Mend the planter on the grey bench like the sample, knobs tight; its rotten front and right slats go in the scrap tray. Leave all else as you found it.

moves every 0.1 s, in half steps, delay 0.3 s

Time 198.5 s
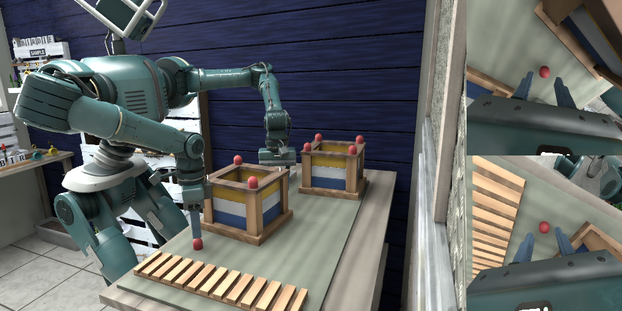C515 R473599437500600500484500599043e426511388 L533598500500600500401500511043e527514568

R502524500 L500524500
R502538498 L500538500
R500542498 L500544500
R500532500 L500532500
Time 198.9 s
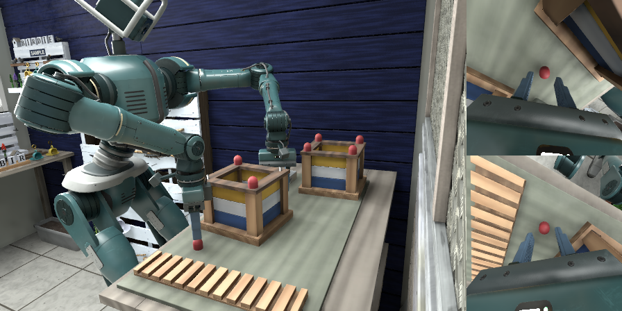C515 R473601437500600500484500599043e427512388 L533600500500600500401500511043e527514568

R500516500 L500516500
hold
R500502500
R500500500500500500473 L500500500500500500473
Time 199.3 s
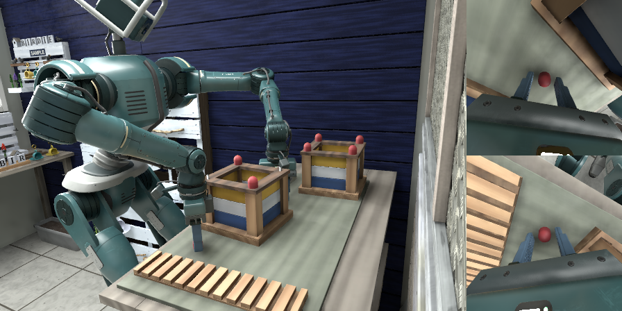C515 R474608437500600500484500599043e428516389 L533607500500600500401500511043e528519567

hold
hold
hold
hold
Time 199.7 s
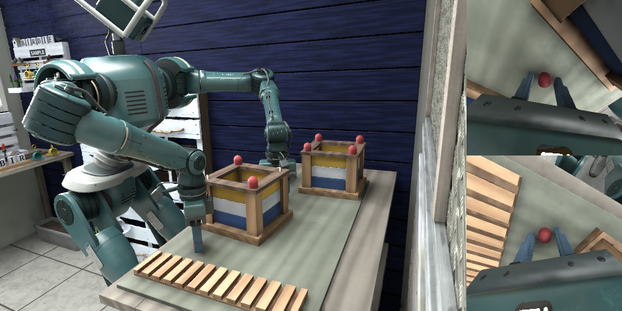C515 R474609437500600500484500599036e429517389 L533608500500600500401500511037e528519566

hold
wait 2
R502488502500498500500 L500488498500498500500
R502470504500492500500 L500470498500490500500
R502446508500470500500e498462500 L500444492500468500500e502468500
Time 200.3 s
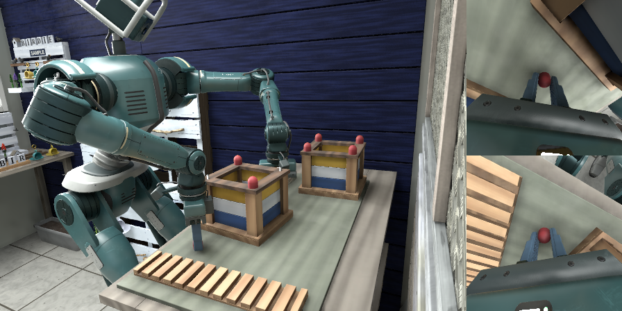C515 R474609437500600500484500599024e429516389 L533608500500600500401500511024e528519566

R502426514500444500500 L498426482500444500500
R506412522500418500500 L498414474500420500500
R506408528498402502500 L498410470500402500500e498454488
R508408532498394502500 L498408466500394500500e496450478
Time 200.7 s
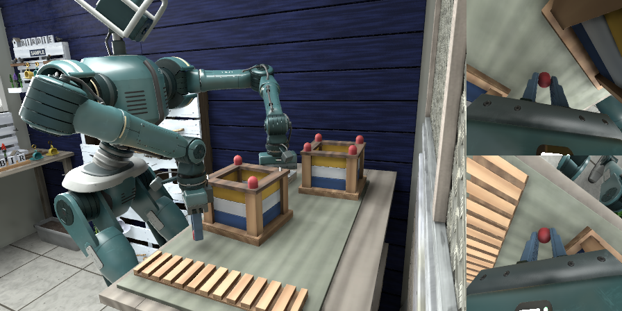C515 R474600438500600500469500595024e428512389 L533599499500600500400500494024e528516567

R508410532500392500500 L498408466500392500500e496454476
R508416530500390500500 L498410466500390500500e494456478
R508426530500390502500 L500416466498390500500e492454476
R508450530500392502500 L498436468500392500500e490460472
